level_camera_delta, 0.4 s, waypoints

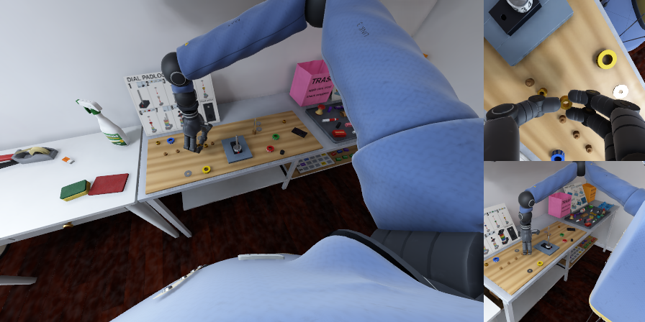R -203 574 531, -1 100 0, -39 0 -92, 9, tips 0 -17 158, 15 15 160, -15 13 160. Base. Camera 637, 0 79 61, 100 0 0

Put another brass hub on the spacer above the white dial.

R643430509499500499491t500501500i500498499m500498499 B500500500
